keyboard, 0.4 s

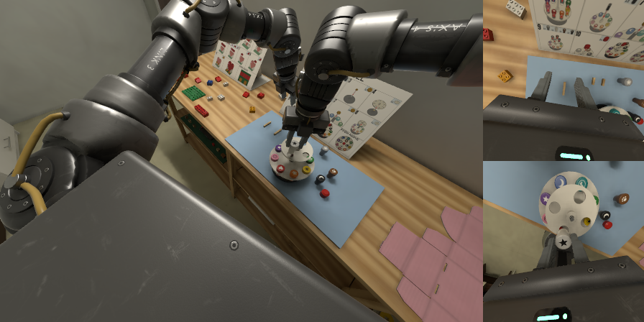R 170 394 333, 0 100 0, 98 0 -18, 29. L 203 428 613, 31 93 22, 57 0 -82, 45. Camera 598, 0 83 56, 100 0 0

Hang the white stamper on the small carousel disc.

R> a1 f27 x5
